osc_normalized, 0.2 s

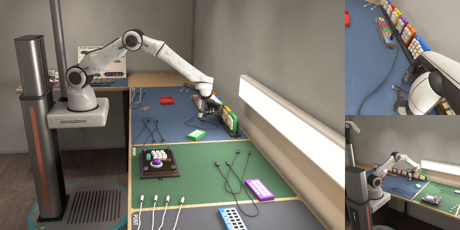R 736 -12 20, -14 13 -98, 66 75 1, 11, tips 24 44 155, 25 90 156, 9 62 105, -14 57 93, -30 55 84. Base. Camera 353 -1647 659, 12 93 -35, 99 -12 1

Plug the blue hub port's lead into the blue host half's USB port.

[-0.010, 0.013, -0.079, -0.007, -0.001, 0.098, 0.84, 0.000, 0.000, 0.000, 0.000, 0.000, 0.000, 0.000, 0.000, 0.000, 0.000, 0.000, 0.000, 0.000, 0.000, 0.000, 0.000, 0.000, 0.000]
